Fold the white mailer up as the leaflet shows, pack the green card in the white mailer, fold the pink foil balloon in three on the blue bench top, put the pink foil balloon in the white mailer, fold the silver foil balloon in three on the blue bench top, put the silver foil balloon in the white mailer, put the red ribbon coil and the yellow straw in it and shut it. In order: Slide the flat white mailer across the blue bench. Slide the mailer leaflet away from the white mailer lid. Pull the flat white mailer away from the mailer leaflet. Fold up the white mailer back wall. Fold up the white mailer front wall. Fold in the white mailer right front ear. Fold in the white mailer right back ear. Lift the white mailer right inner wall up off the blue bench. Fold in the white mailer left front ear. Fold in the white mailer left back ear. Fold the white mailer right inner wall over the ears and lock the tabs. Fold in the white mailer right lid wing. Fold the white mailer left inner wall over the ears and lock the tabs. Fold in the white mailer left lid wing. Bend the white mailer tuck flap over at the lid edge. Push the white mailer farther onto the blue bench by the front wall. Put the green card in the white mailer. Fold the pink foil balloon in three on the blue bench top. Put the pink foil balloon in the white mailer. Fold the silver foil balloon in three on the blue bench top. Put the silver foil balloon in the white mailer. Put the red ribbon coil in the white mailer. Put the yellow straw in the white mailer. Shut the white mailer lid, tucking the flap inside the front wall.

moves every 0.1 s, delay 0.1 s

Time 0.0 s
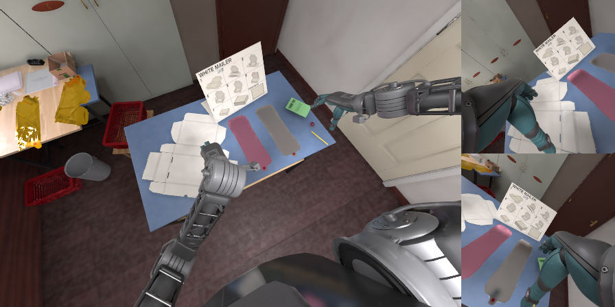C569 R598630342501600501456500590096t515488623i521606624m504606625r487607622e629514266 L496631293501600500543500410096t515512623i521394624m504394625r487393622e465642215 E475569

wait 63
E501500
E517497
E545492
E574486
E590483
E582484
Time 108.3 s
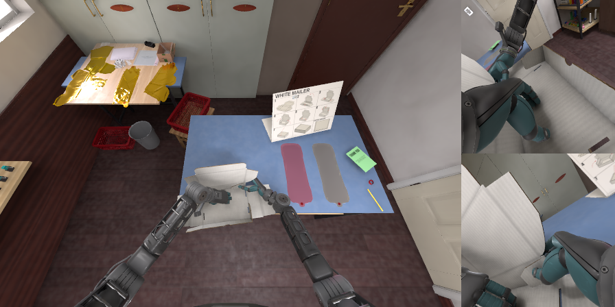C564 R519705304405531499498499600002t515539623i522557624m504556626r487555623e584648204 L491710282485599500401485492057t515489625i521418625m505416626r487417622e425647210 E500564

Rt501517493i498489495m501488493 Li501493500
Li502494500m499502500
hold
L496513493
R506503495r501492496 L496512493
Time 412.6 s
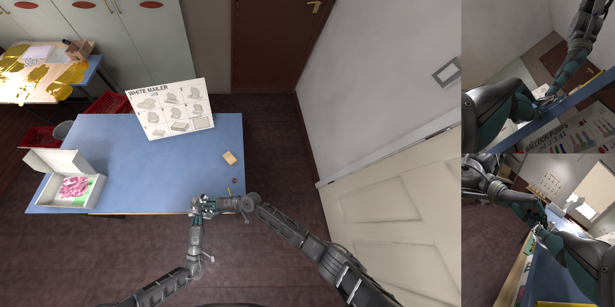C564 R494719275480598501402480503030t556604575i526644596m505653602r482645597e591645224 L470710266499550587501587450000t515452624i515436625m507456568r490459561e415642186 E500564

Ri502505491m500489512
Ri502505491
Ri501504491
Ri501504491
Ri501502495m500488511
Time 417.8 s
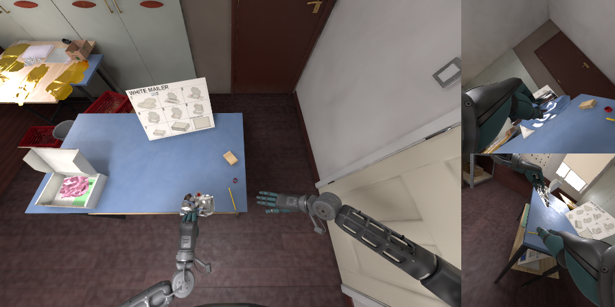C564 R563686273501600500404500529028t556604575i527644596m504650606r482645597e643603209 L471674265499564577501577436000t515452624i515437625m507455565r490457557e396626176 E500564

B500534500
B500541500
B500546500
B500552500
B500557500
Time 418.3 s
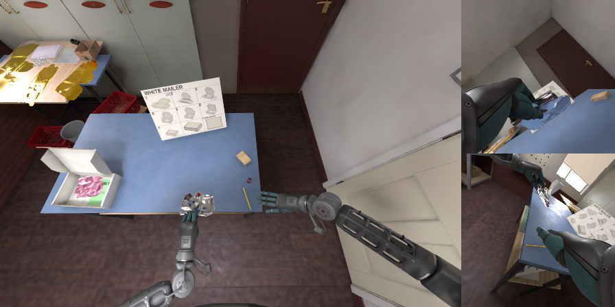C564 R563686273500600500404500529028t556604575i527644596m504650606r482645597e645603209 L470674265498564577501577436000t515452624i515437625m507455565r490457557e398626176 E500564

B499562500
B499565500
B500568500
B500570500
B500572500
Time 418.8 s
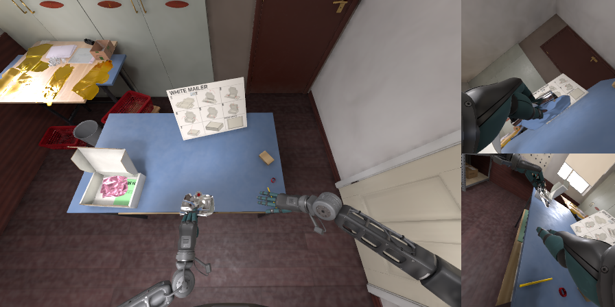C564 R563686273500600500404500529028t556604575i527644596m504650606r482645597e646603208 L470674265498564577501577436000t515452624i515437625m507455565r490457557e399626176 E500564

B500573500
B499573500
B499572500
B500570500
B500567500
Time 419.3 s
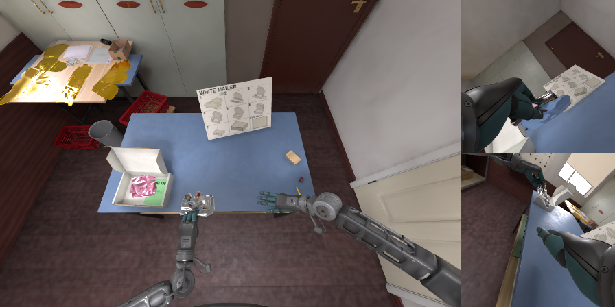C565 R563686273500600500404500529028t556604575i527644596m504650606r482645597e646603209 L470674264498564577501577436000t515452624i515437625m507455565r490457557e399626176 E500564

B500564500
B500560500
B499556500
R501500500 B499550500
B500544500
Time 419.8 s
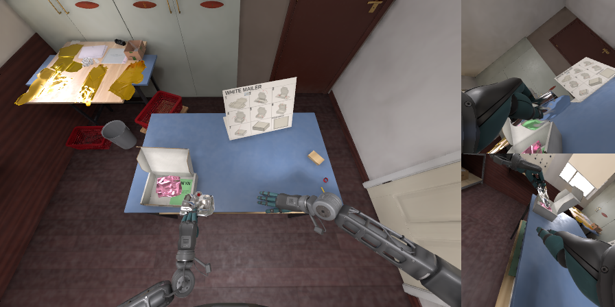C564 R562686273500600500404500529028t556604575i527644596m504650606r482645597e645603209 L470674265498564577501577436000t515452624i515437625m507455565r490457557e398626176 E500564

B500538500
B500532500
B500524500
B500517500
B500509500
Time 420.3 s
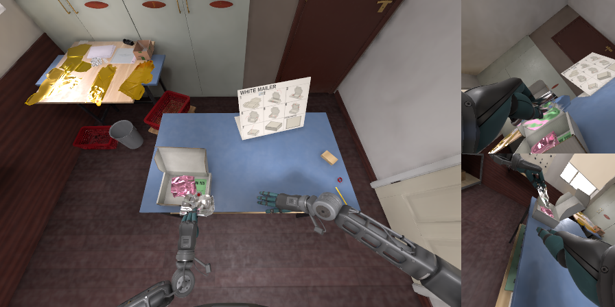C564 R562687273500600500404500530028t556604575i527644596m504650606r482645597e643603208 L470673265498564577501577436000t515452624i515437625m507455565r490457557e396626176 E500564

hold
hold
L501500500
hold
hold
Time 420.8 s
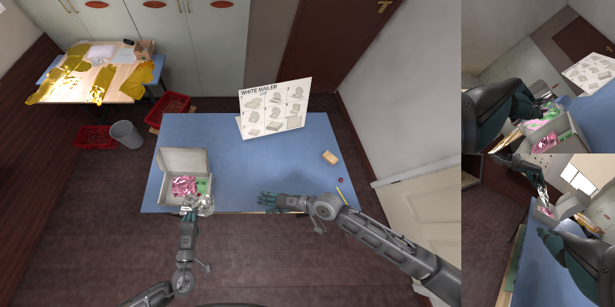C564 R563686273500600500404500529028t556604575i527644596m504650606r482645597e642603208 L470674265499564577501577436000t515452624i515437625m507455565r490457557e395626176 E500564

L489501517500501500500
L478503535500502500500
L472502545500503500500
L474504542499503500500
L481509535
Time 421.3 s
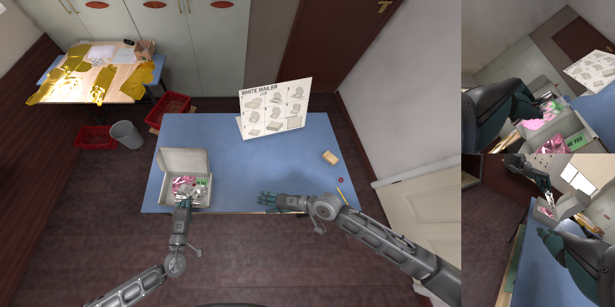C564 R563686273500600500404500529028t556604575i527644596m504650606r482645597e642603208 L461675279501564577499577436000t515452624i515437625m507455565r490457557e390625182 E500564

L488515529498501500500
L494520523497500500500
L498523517496500500500
L500524511493500500500
L501522507490500500500
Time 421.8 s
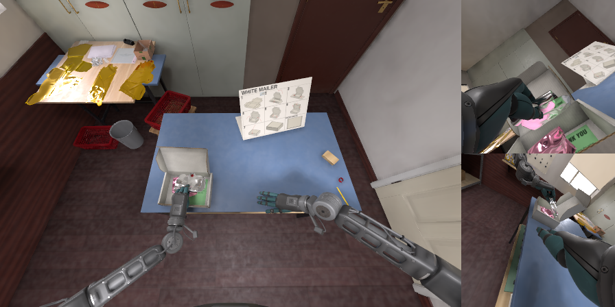C564 R563686273501600500404500529028t556604575i527644596m504650606r482645597e642603208 L457685292502568573498573432000t515452624i515437625m507455565r490457557e391627189 E500564

L500519505487500501500
L499517503486500501500
L499513501484500501500
L500511499483500501500
L500511499483500500500i501507498
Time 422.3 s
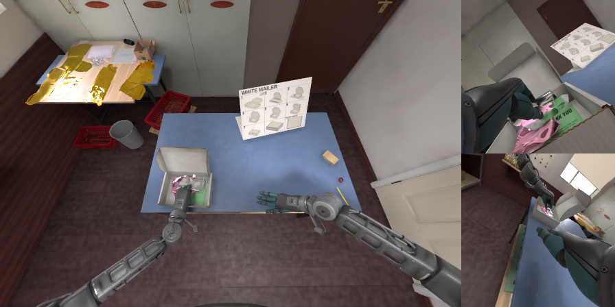C564 R563686273500600500404500529028t556604575i527644596m504650606r482645597e642603208 L457695293501585553497553415000t515452624i515437625m507455565r490457557e392629191 E500564

L500511499482499500500
L500511498482500501500e493497519
L501510498483500501500e494497520
L500506498489500500500
hold
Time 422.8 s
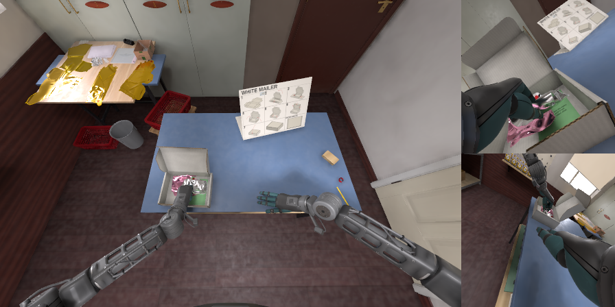C564 R563686273500600500404500529028t556604575i527644596m504650606r482645597e642603208 L457700291500597526497526403000t515452624i515437625m507455565r490457557e390628199 E500564

L500501499
hold
hold
hold
hold
L500500500499500500500t501495498i501506498m500501500r500501501
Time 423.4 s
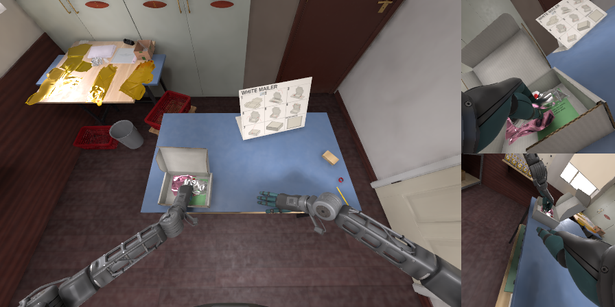C564 R563686273500600500404500529028t556604575i527644596m504650606r482645597e642603208 L457701291501597524497524403000t515452624i515437625m507455565r490457557e389628200 E500564

L500500501498500500500t500506500i500502499m500502503r500502504
L500500501497500500500t500517501i500497500m500501504r500503507
L500500501497500500500t500520500i500495500m499500508r500502507
L500500501497500501500t500518500i500494501r500501505
L499500501497500501500t500509499m500500505
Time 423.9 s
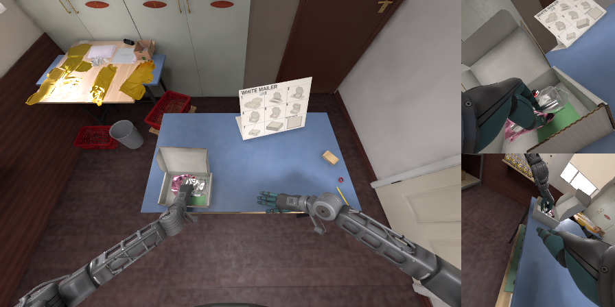C564 R563686273500600500404500529028t556604575i527644596m504650606r482645597e642603208 L457701291501598520497520402008t515468625i515434625m506457571r490460564e389628201 E500564

L500500500497500500500m500500502
L500498500497500500500
L500492501497500500500
L500485501496500500500
L500481501496500500500
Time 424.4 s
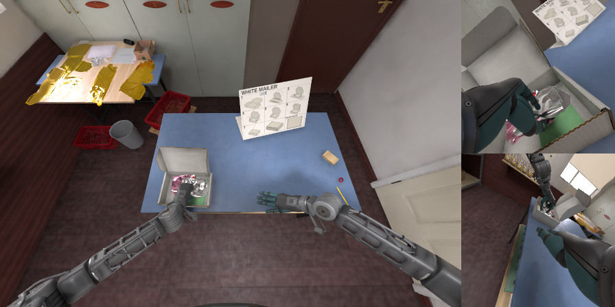C564 R563686273500600500404500529028t556604575i527644596m504650606r482645597e642603208 L457699291500599514497514401015t515474624i516432626m506457574r490460566e388627204 E500564

L500478500496500500500
L500470499496500500500
L500464497496501500500
L499470494496506501500e484481508
L498482491497510501500e482477506
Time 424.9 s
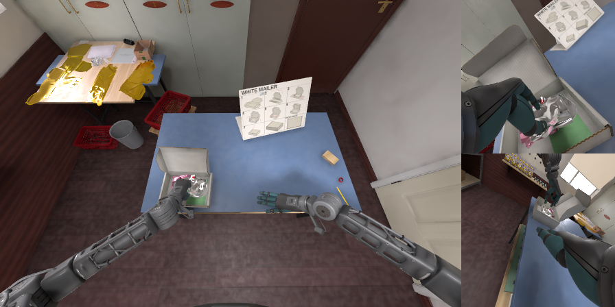C564 R563686273500600500404500529028t556604575i527644596m504650606r482645597e642603208 L457684290501600507495507400015t515474624i516432626m506457574r490460566e383622207 E500564

L497492488499513500500
L497498487500514499500
L498500491500509500500
hold
L500500500499501500500
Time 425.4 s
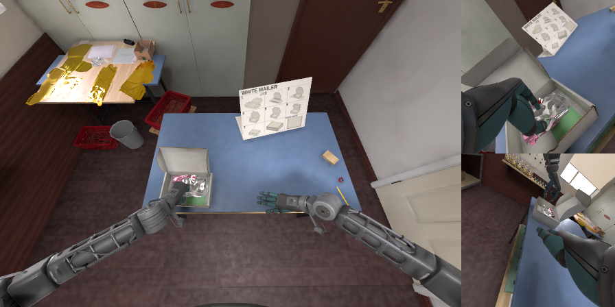C564 R562687273500600500404500529028t556604575i527644596m504650606r482645597e642603208 L455681285501600505476506403015t515474624i516432626m506457574r490460566e376611208 E500564

hold
L499500501500500500500
hold
hold
hold
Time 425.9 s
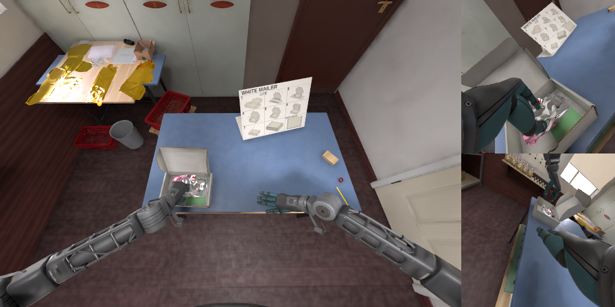C564 R563687273500600500404500529028t556604575i527644596m504650606r482645597e642603208 L455681285501600505475505403015t515474624i516432626m506457574r490460566e375611208 E500564

hold
B500498500
B500493500
B500486500
B500479500
B500472500
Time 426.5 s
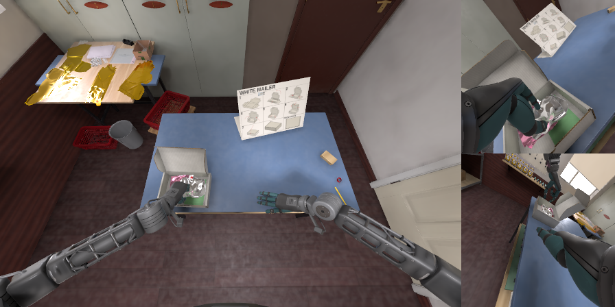C564 R562687273500600500404500529028t556604575i527644596m504650606r482645597e641603208 L455681285501600505476505403015t515474624i516432626m506457574r490460566e374611208 E500564

B500465500
B500458500
B500453500
B501448500
B501443500
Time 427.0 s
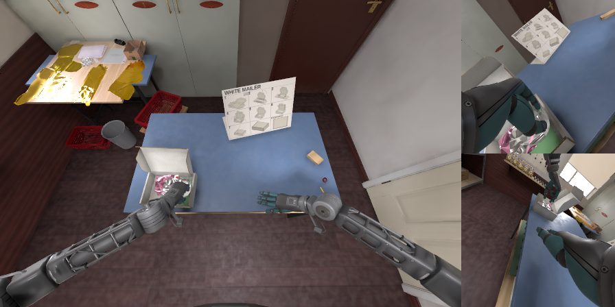C564 R563687273501600500404500529028t556604575i527644596m504650606r482645597e639603208 L455681285501600505476505403015t515474624i516432626m506457574r490460566e373611208 E500564

B500438500
B500434500
L501501499 B500431500
B500429500
B501428500
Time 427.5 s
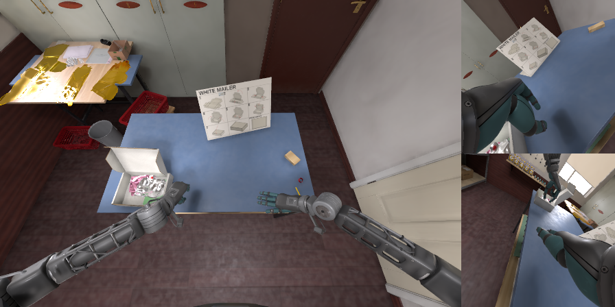C564 R563687273500600500404500529028t556604575i527644596m504650606r482645597e638603208 L455681285501600505476505403015t515474624i516432626m506457574r490460566e372611208 E500564

B501427500
B500427500
B500428500
B500429500
B500431500
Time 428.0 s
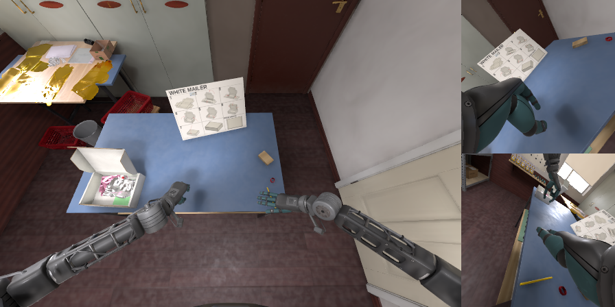C565 R563687273501600500404500529028t556604575i527644596m504650606r482645597e638603208 L455681285501600505476505403015t515474624i516432626m506457574r490460566e371611208 E500564

B501434500
B501437500
B500441500
B500446500
B500451500
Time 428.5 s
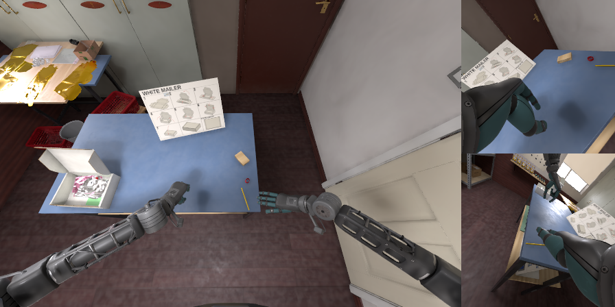C564 R563687273501600500404501529028t556604575i527644596m504650606r482645597e639603208 L455681285501600505476505403015t515474624i516432626m506457574r490460566e372611208 E500564

B500457500
B500463501
B500470500
B501477500
B501484500
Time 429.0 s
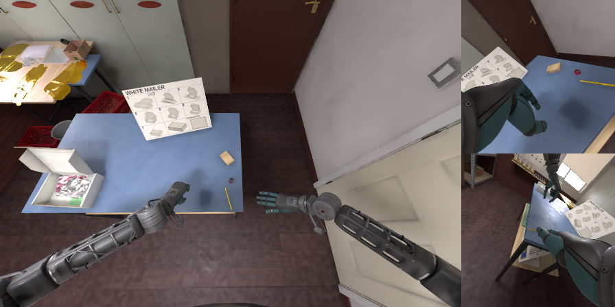C564 R563687273501600500404500529028t556604575i527644596m504650606r482645597e641603209 L455681285501600505476505403015t515474624i516432626m506457574r490460566e374611208 E500564

B500491500
hold
hold
hold
hold
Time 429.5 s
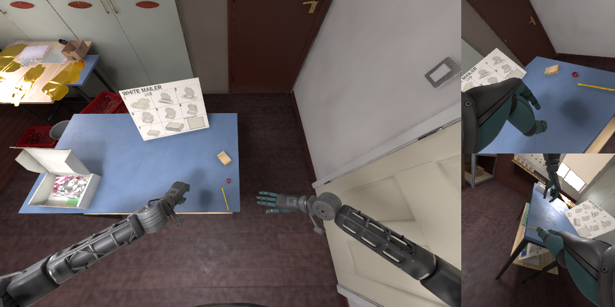C564 R563687273500600500404500529028t556604575i527644596m504650606r482645597e642603208 L455681285501600505476505403015t515474624i516432626m506457574r490460566e376611208 E500564

hold
Lt500501501i500499500m500500501
Lt499508502i500490502m500499507
Lt499521502i502478502m499491530
Lt500529500i505470499m498464547
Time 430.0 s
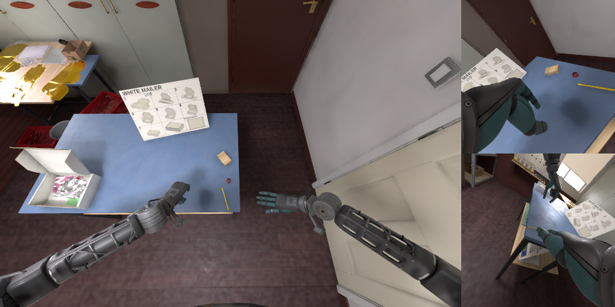C564 R563687273500600500404500529028t556604575i527644596m504650606r482645597e642603208 L455681285501600505476505403022t515478625i516426627m506457578r490460566e375611208 E500564

Lt501529498i507474497m498443542
Lt501520497i506484497m501447522
Li504493498m502469504
Li502498499m502488499
hold
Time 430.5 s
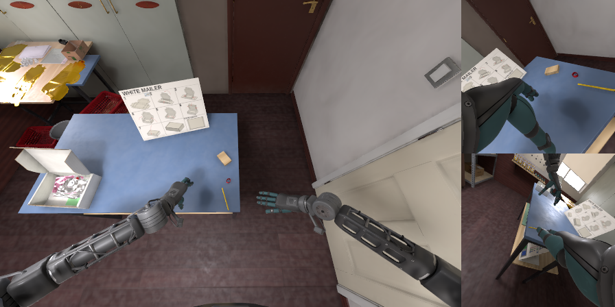C564 R563687273500600500404500529028t556604575i527644596m504650606r482645597e642603208 L455681285501600505476505403096t515512623i523396625m506397626r490460566e375611208 E500564

Rt502499500i499498502
Rt517484510i496491510m499484511r500493507 Lm500499500
Rt522456528i492483516m499435519r502457523
Rt504426544i490468523m501401492r505412509
Rt462409542i492475516m503414456r507407470
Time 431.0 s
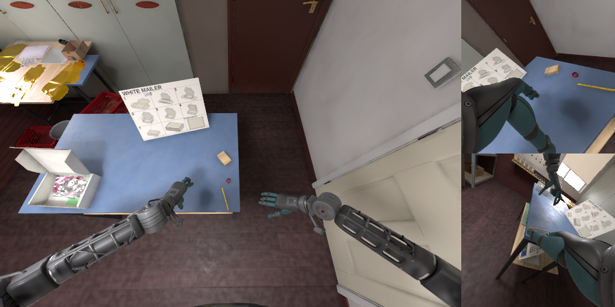C564 R563687273500600500404500529026t575579591i521632609m504609626r483620615e642603208 L455681285501600505476505403096t515512623i524399626m506394625r490460566e375611208 E500564

Rt442423524i497480511m499456452r506439451
Rt455458508i498490505m500492474
Rt479478497i499495502m501498493
Rt490491497m501500496r500499493
Rr500500495
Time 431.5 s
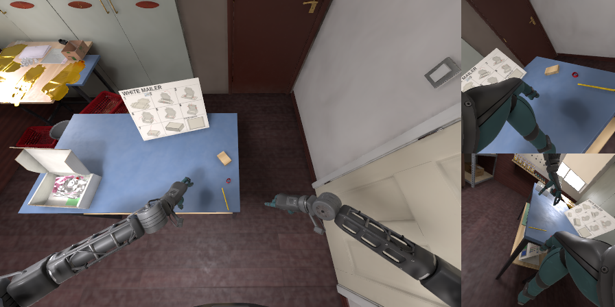C564 R563687273500600500404500529068t521491624i516605624m506544577r490540571e642603208 L455681285501600505476505403096t515512623i524399626m506394625r490460566e375611208 E500564

Rt495498499i499500500m500500498
hold
hold
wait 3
R492497506500506500500t500515502i500491502 L510502506500502500500t500485502i500507500m500509500
R483493512500513500500t500517500i500488502 L521504512499505500500t500483502i500509500m500512500
